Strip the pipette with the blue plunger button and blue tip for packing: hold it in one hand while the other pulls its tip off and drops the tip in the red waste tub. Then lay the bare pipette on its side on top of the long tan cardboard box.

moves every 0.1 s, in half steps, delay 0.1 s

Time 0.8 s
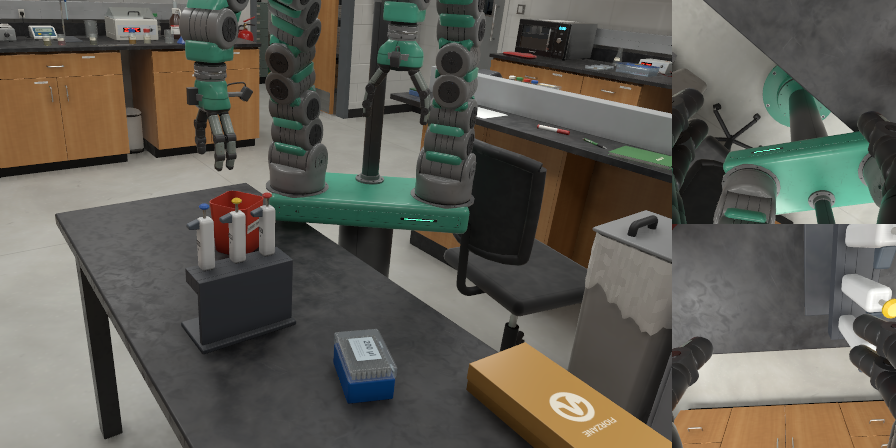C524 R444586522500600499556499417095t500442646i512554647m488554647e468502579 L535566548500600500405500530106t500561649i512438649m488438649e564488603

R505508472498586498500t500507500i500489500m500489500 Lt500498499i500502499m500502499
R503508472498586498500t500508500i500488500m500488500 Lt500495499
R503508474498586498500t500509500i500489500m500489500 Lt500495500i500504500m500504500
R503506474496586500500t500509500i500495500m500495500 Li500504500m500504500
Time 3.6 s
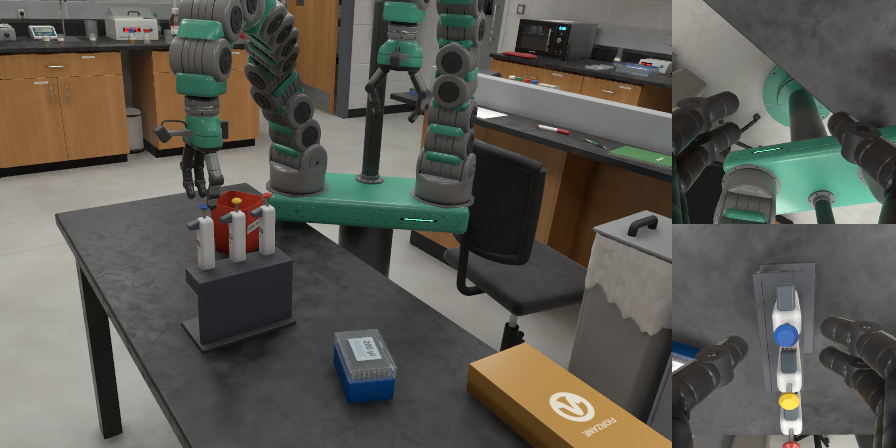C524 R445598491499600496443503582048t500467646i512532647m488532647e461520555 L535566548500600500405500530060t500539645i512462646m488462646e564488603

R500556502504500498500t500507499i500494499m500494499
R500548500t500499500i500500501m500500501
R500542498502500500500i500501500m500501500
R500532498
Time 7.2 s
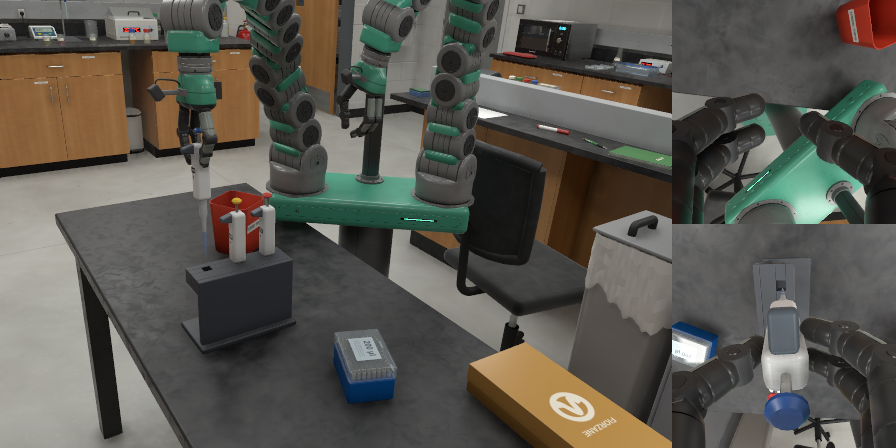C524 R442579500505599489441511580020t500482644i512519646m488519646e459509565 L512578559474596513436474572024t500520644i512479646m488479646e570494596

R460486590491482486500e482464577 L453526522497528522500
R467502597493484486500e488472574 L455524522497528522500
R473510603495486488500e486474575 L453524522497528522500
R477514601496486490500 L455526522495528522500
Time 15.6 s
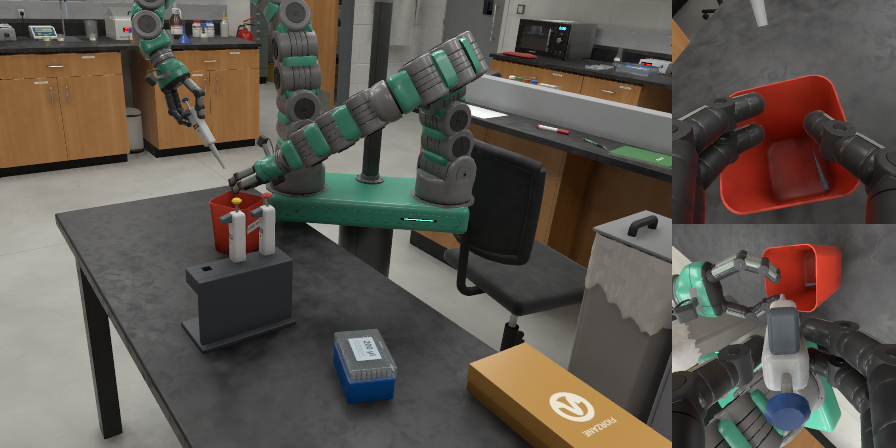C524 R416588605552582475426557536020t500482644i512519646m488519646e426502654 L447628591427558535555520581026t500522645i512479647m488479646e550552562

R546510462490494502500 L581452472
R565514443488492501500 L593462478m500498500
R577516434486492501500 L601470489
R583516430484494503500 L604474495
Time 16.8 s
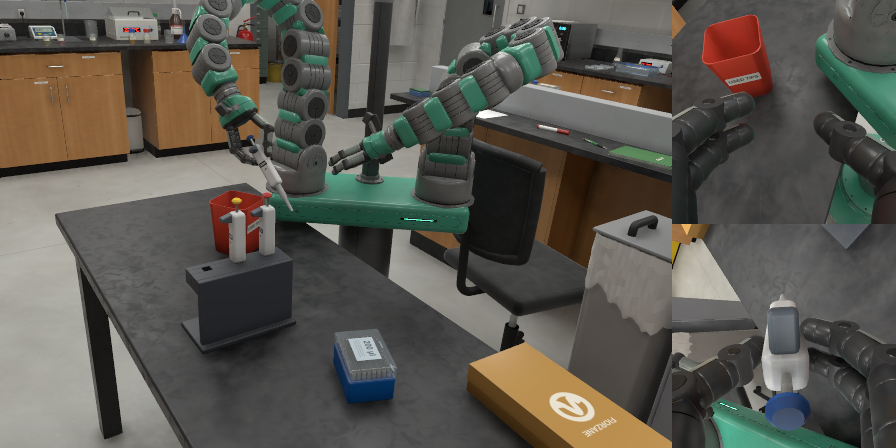C524 R464599563552575459419559504019t500482644i512519646m488519646e439509643 L512608585426558534554521581040t500529645i512472647m488472646e613537580

R584516428482494503500 L606480495e561472557
R584518428482494505500 L606480495
R584518428482494505500 L606480495
R584516428482496505500 L604480497
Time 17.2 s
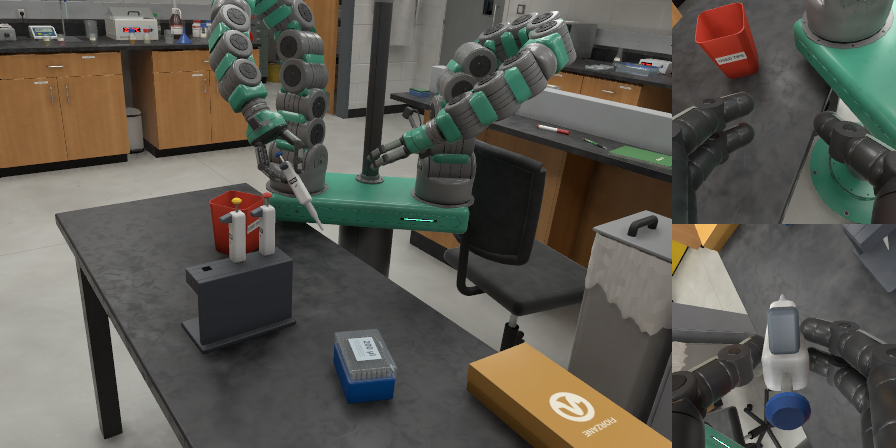C524 R482603547552571453417555492019t500482644i512519646m488519646e439514631 L536604584426558534554521581040t500529645i512472647m488472646e628533594

R584516428482496507500 L602480499
R586518428482494507500 L588482498e534486536
R586518428482494505500 L570488495e515474521
R586518428482496505500 L540494498e502478506
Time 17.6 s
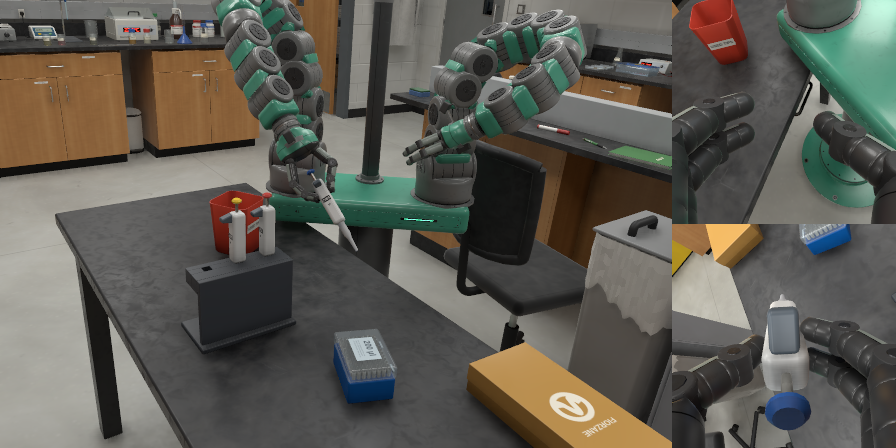C524 R501607531552568448415550481019t500482644i512519646m488519646e442519613 L556600583426558534554521581040t500529645i512472647m488472646e639531605

R585518430482496507500
R583518430482496507500
R584518426482496507500
R584518426480496507500
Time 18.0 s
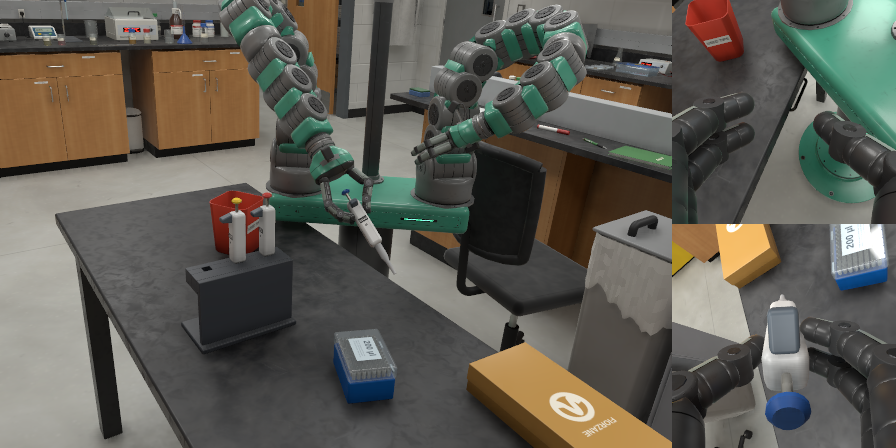C524 R519612515551564443414543472019t500482644i512519646m488519646e450525594 L559599583427558535555520581040t500529645i512472647m488472646e639528606

R585520430480496507500
R584520428482496507500
R584516426482496507500
R586518428482498507500
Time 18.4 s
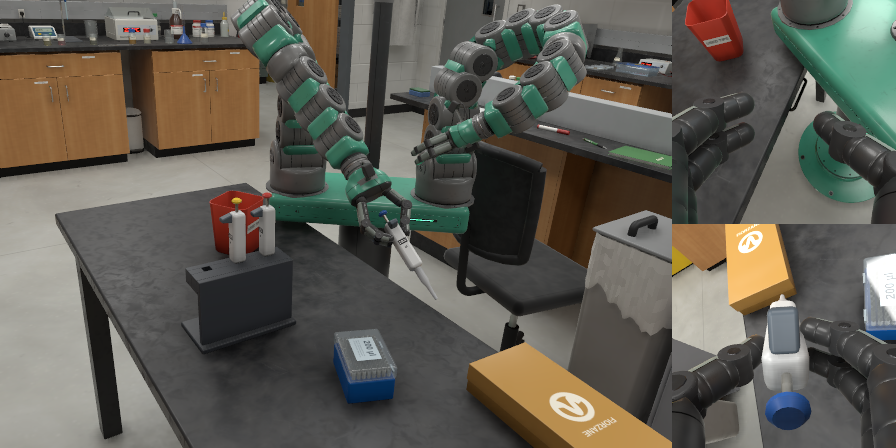C524 R535615501550560438413535465019t500482644i512519646m488519646e464533576 L559599583427559535555520581040t500529645i512472647m488472646e639528606

R586518428482498507500
R584518428482496507500
R584518428480496509500
R584518428480498509500
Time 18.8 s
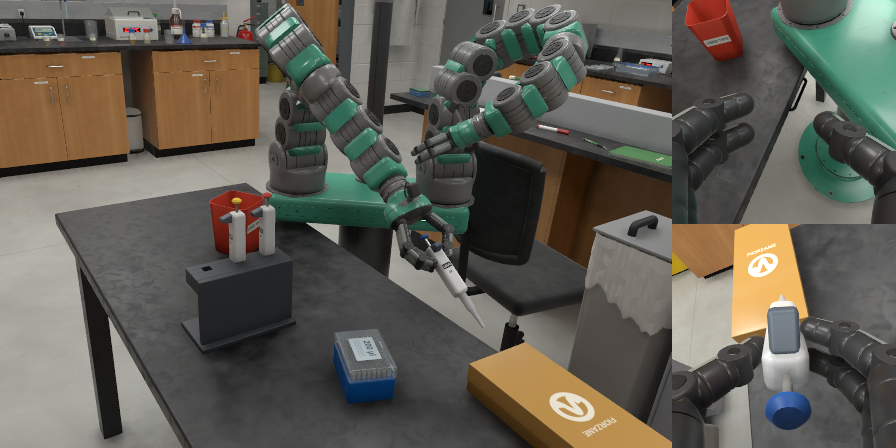C524 R556620483549555432413524457019t500482644i512519646m488519646e482540562 L559599583427559535555520581040t500529645i512472647m488472646e639528606

R584520428482498509500
R585520430482498509500
R586518428482498509500
R584518428482498509500i500474488m500474488
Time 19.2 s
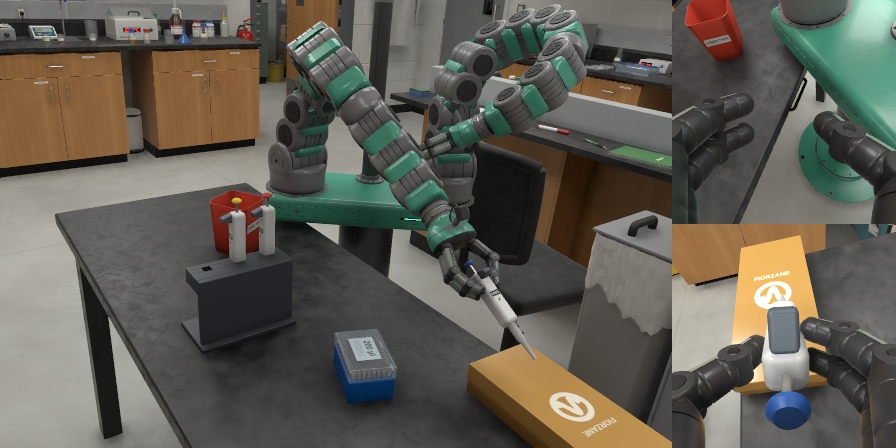C524 R572624469547551428413514453019t500482644i512519646m488519646e503549553 L559599583427559535555520581040t500529645i512472647m488472646e639528606

R581522430482498507500
R571532435486500505500e597568485
R555540445488500505500e589570488
R542550454e573566485
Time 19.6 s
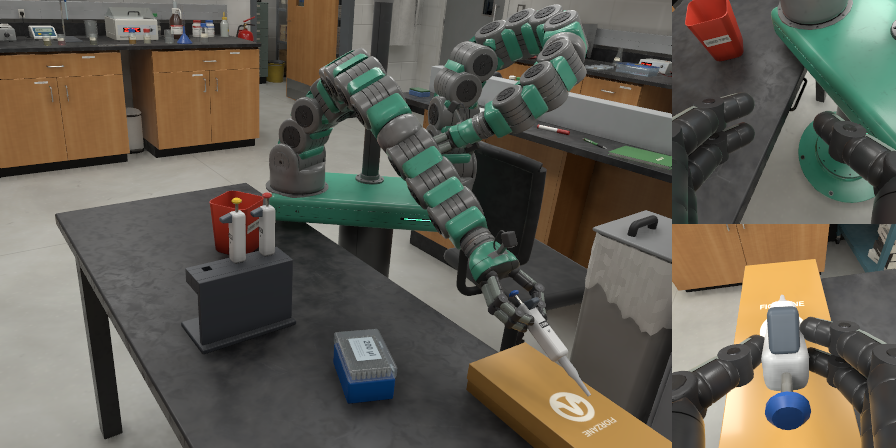C524 R591631452546546424414503450019t500482644i512518646m488518646e526562548 L559599583427559535555520581040t500529645i512472647m488472646e639528606

R530556457
R520558461496502500500
R516556469
R509542482
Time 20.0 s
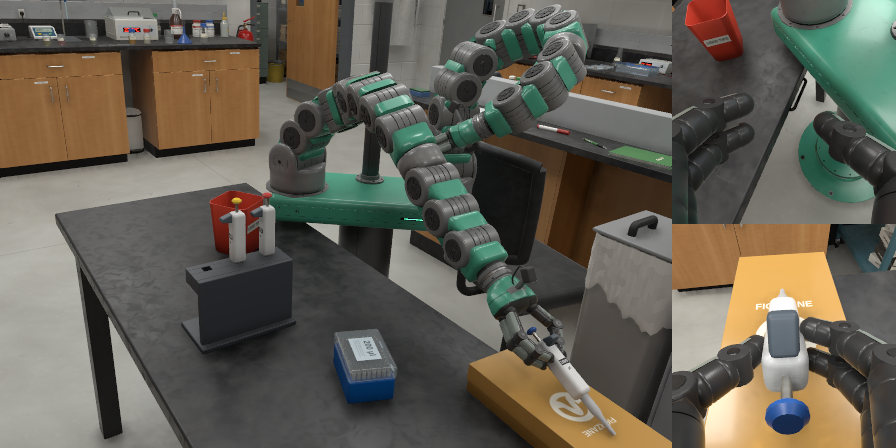C524 R597642443545544422413500450019t500482644i512518646m488518646e539574543 L559599583427559535555520581040t500529645i512472647m488472646e639528606

R502532494
R500516498
R500506498i500476490
hold
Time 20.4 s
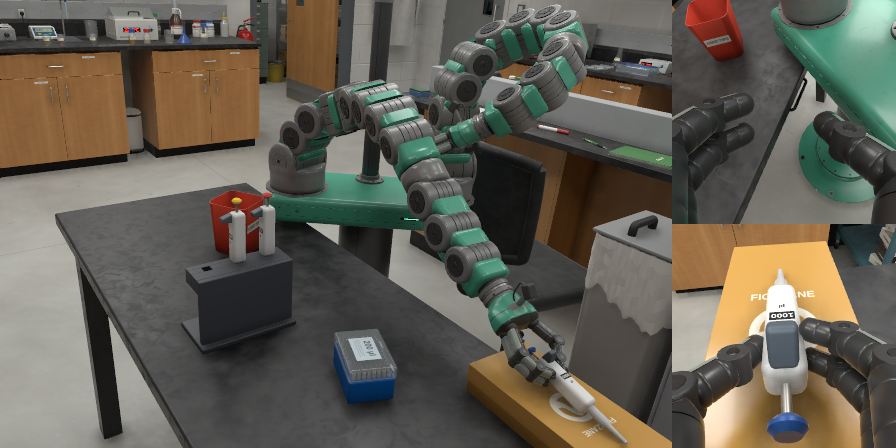C524 R598648442545543422413500450019t500481645i512518645m488518646e542580540 L559599583427558535555520581040t500529645i512472647m488472646e639528606

hold
R500502500
R500506500
R500510500
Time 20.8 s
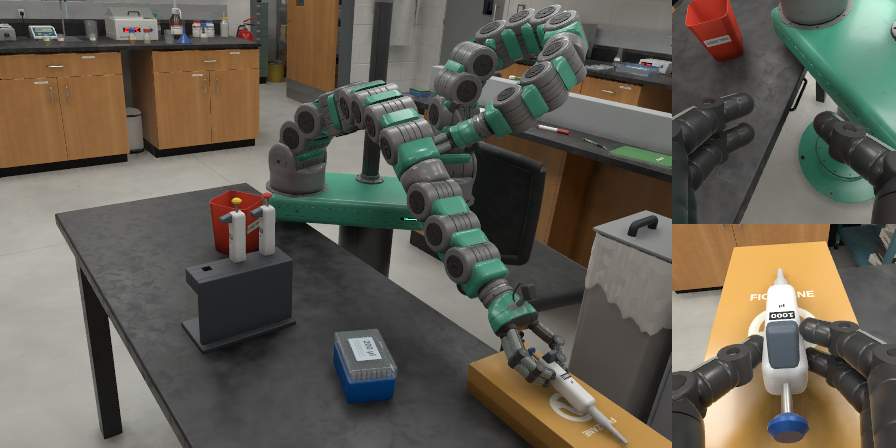C524 R598648442545543422413500450019t500481645i512518645m488518646e542580540 L559599583427558535555520581040t500529645i512472647m488472646e639528606

R500512498
R500512498
R500512500
R502512500
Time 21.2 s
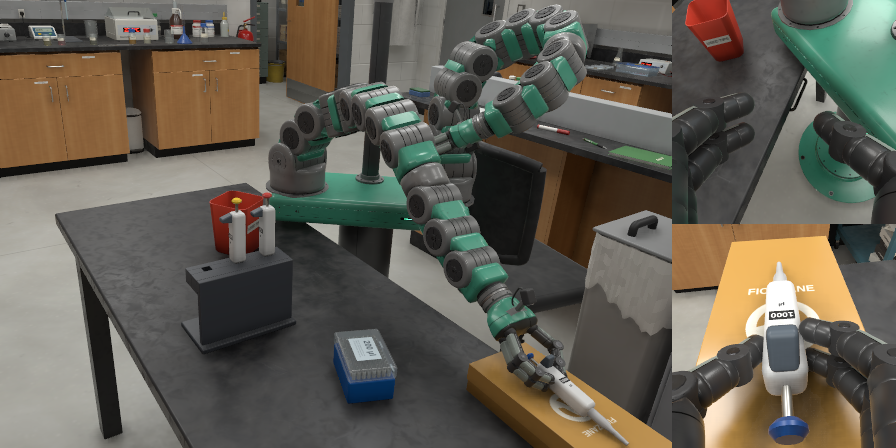C524 R598650442545543422413500450019t500481645i512518645m488518646e542582540 L559599583427558535555520581040t500529645i512472647m488472646e639528606

R502516500
R500516500
R500516502
R500500500502500500500
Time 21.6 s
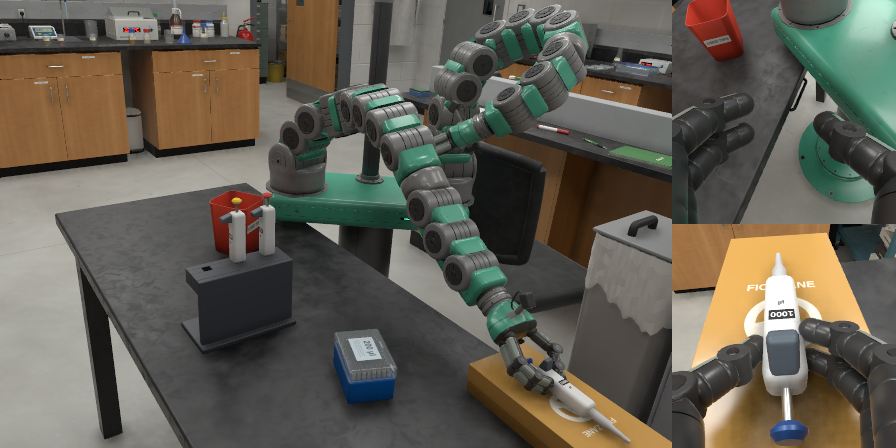C524 R598652441545542421413500450019t500481645i512518645m488518646e542583539 L559599583427558535555520581040t500529645i512472647m488472646e639528606

hold
hold
hold
R500502502
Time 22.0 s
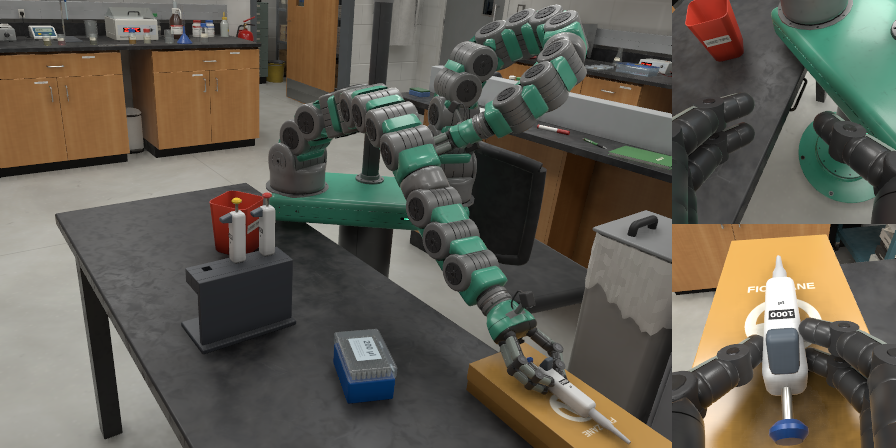C524 R598651441545542421413500450019t500481645i512518645m488518646e542583539 L559599583427558535555520581040t500529645i512472647m488472646e639528606

hold
R500502502504500502500t500517493i500487496m500485494
Rt500502500i500498500m500499500
R500502500t500499500i500501500m500501500
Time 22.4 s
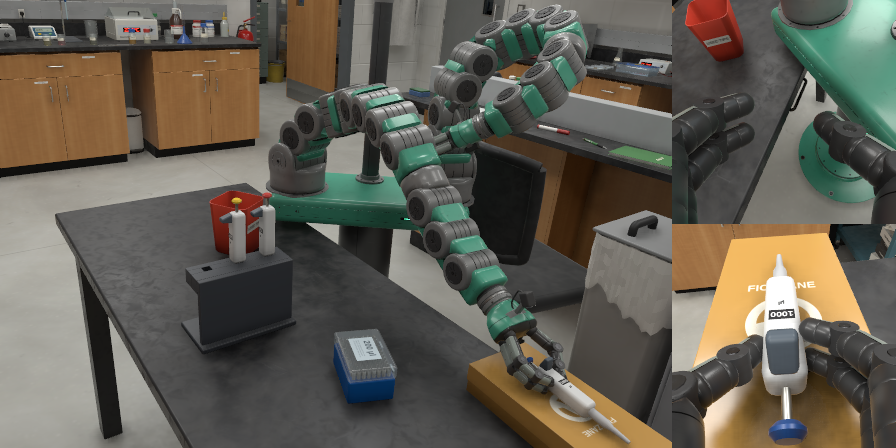C524 R598651442545543422413500450020t500481645i512518645m488518646e542582539 L559599583427558535555520581040t500529645i512472647m488472646e639528606

R500502500502500502500t500499500i500501500m500501500
Rt500499499i500502500m500502500
Rt500499499i500502500m500503500
R500500500t500493500i500507501m500510500
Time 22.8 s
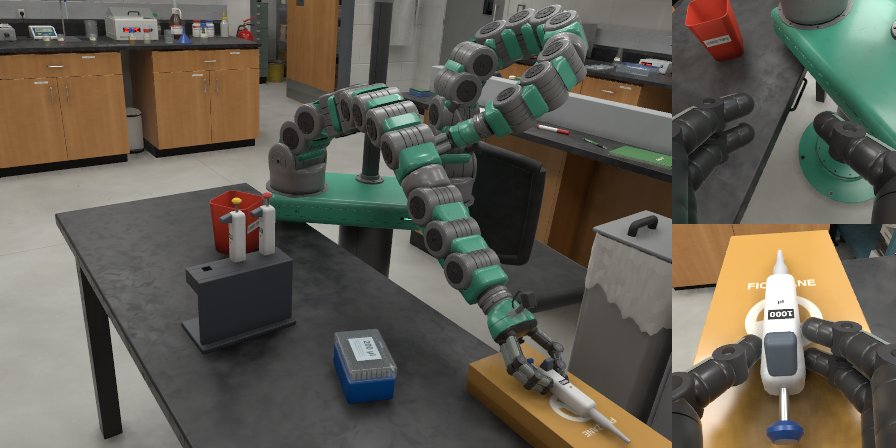C524 R598652442545544422413500450025t500478645i512520646m488519646e542582540 L559599583427558535555520581040t500529645i512472647m488472646e639528606

Rt500492500m500511500
Rt500494500m500511500
Rt500498500i500503500m500508500
R500490502t500496500i500506500m500509500
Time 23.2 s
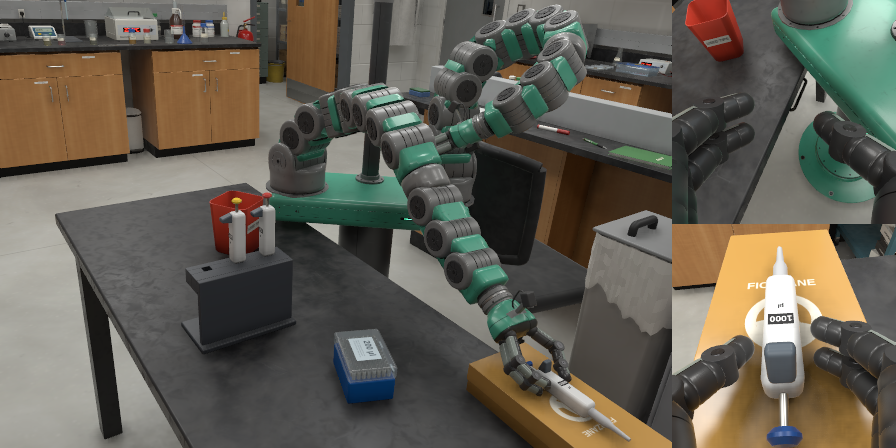C524 R598652442545544422413500450040t500471645i512526646m488529646e542582540 L559599583427558535555520581040t500529645i512472647m488472646e639528606

R498470504m500508500
R496452508m500501500
R494440510m500497500
R489432518
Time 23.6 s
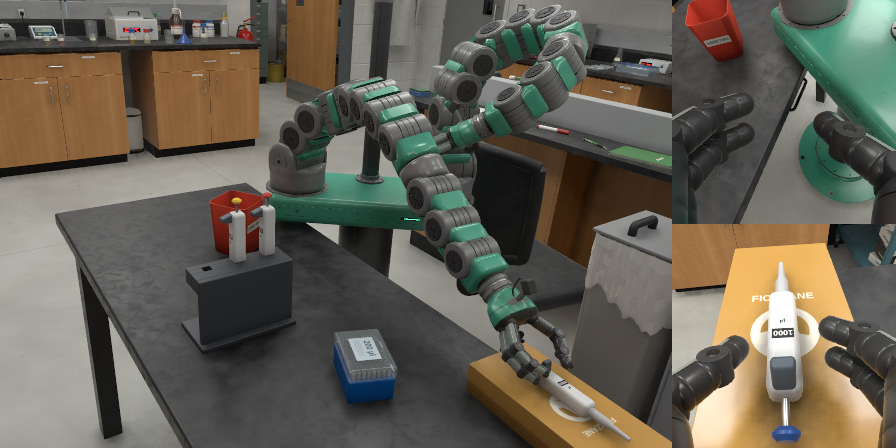C524 R597644443545544422413500450049t500467645i512531646m488536646e541578541 L559599583427558535555520581040t500529645i512472647m488472646e639528606

R482430531e461438526
R478428541e453424524
R476426547
R474436541
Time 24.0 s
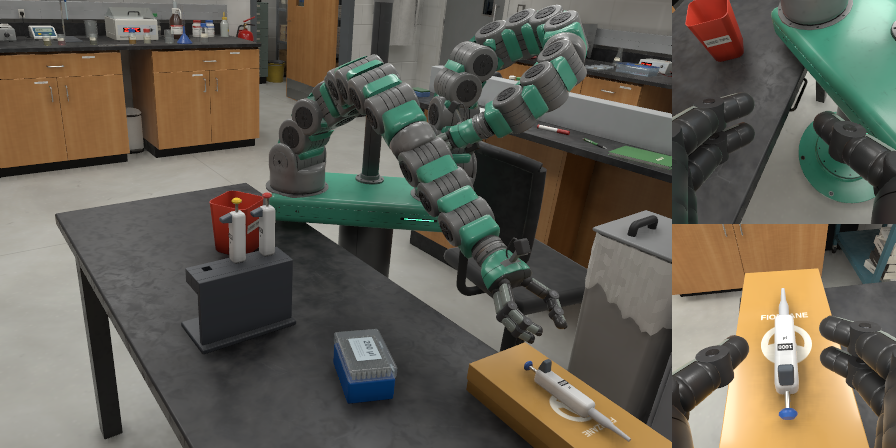C524 R593629451545543422413500451048t500467645i512532646m488533646e533564546 L559599583427558535555520581040t500529645i512472647m488472646e639528605

R481456529
R489470516
hold
R498498500
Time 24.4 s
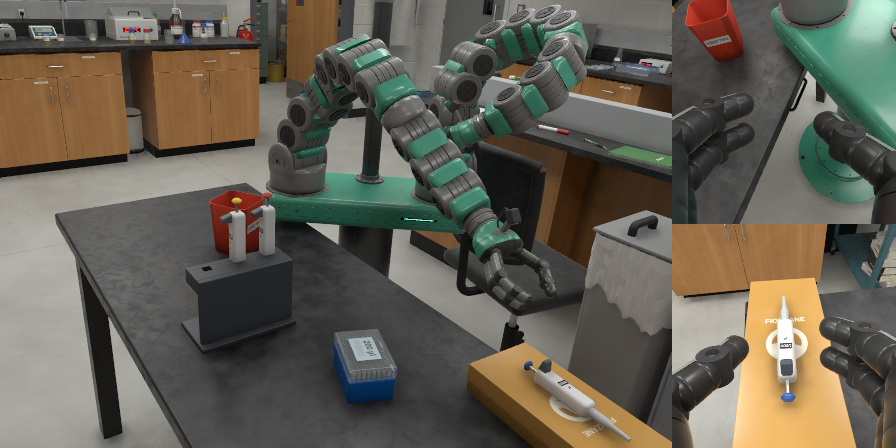C524 R590620456545543422413500450048t500467645i512532646m488533646e527552550 L559599583427558535555520581040t500529645i512472647m488472646e639528606

R498500500
hold
hold
hold
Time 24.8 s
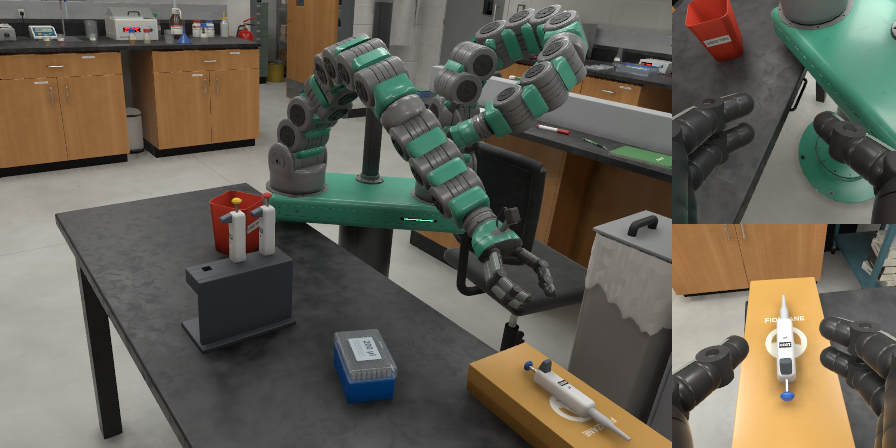C524 R590620456545544422413500450048t500467645i512532646m488533646e527551550 L559599583427558535555520581040t500529645i512472647m488472646e639528606

hold
hold
hold
hold
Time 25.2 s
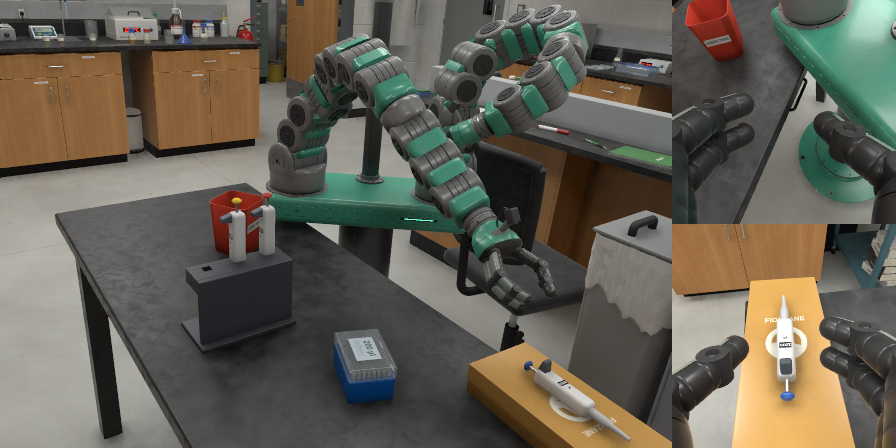C524 R590620456545544422413500450048t500467645i512532646m488533646e527551550 L559599583427558535555520581040t500529645i512472647m488472646e639528606

hold
hold
hold
hold
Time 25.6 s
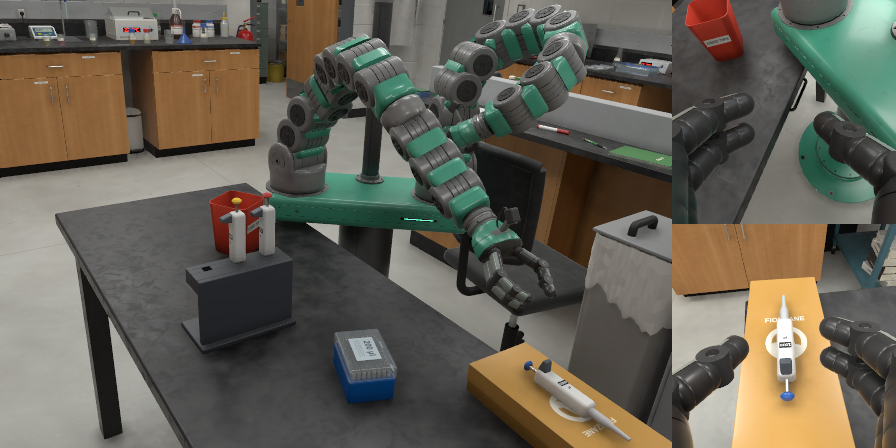C524 R590620456545544422413500450048t500467645i512532646m488533646e527551550 L559599583427558535555520581040t500529645i512472647m488472646e639528606

hold
hold
hold
hold
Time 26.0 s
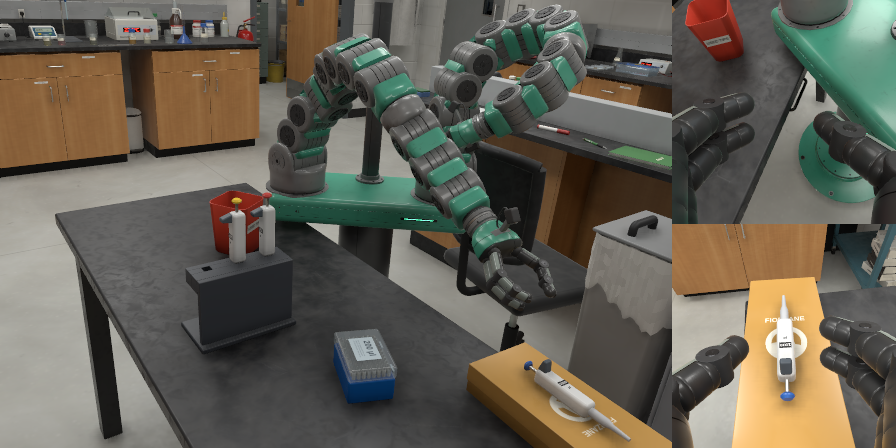C524 R590620456545544422413500450048t500467645i512532646m488533646e527551550 L559599583427558535555520581040t500529645i512472647m488472646e639528606

done
